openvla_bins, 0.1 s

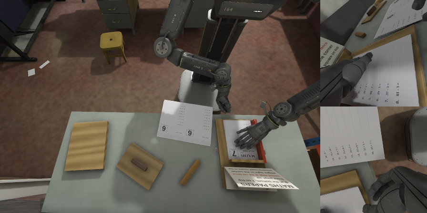R 335 22 754, 42 90 -9, -9 14 99, 14, tips 13 26 104, 18 53 105, 3 53 105, -10 53 102, -23 55 92. L 430 141 752, -1 44 90, 81 -52 26, 25, tips 47 -87 63, 22 -121 81, 5 -128 86, -15 -122 82, -33 -103 71. Base. Camera 1484, -4 -41 -91

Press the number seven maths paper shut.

128 128 128 128 128 128 47 128 128 128 128 128 128 128 128 128 128 128 128 128 128 128 131 121 128 124 122 124 78 128 128 128 128 128 128 128 128 128 128 128 128 128 128 128 128 128 128
